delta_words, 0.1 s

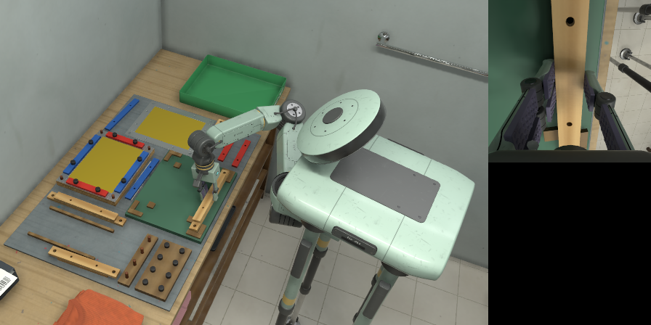R 11 1394 1159, 16 99 -5, 92 -17 -35, 29. Base. Camera 1457, 7 72 69, 100 -10 0

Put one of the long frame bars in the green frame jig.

R down 1 away 1 tipnear 1 close 12 B500500500
